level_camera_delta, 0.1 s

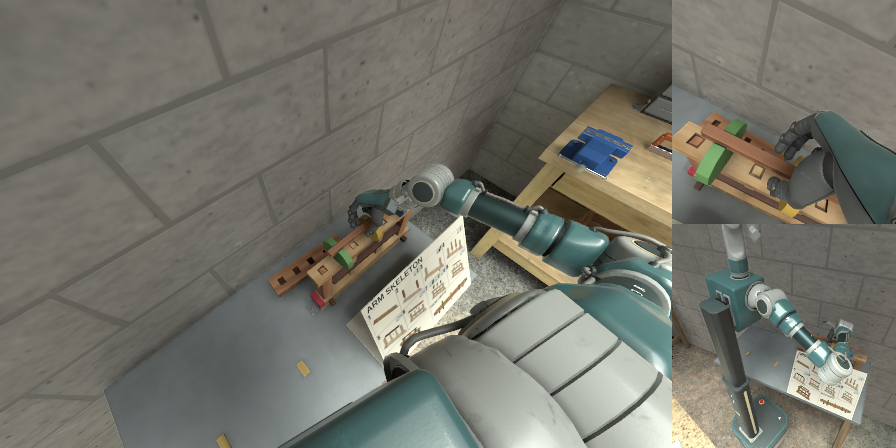R 66 589 385, -20 95 -23, -69 3 72, 29, tips 15 25 124, 24 69 125, 7 69 125, -10 41 63, -21 40 56. Base. Head -27 56. Camera 866, 0 83 56, 100 0 0

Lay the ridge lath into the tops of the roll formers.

R500471500500500500499t500500499i500500500m499500500r500500502l500500503 B500500500
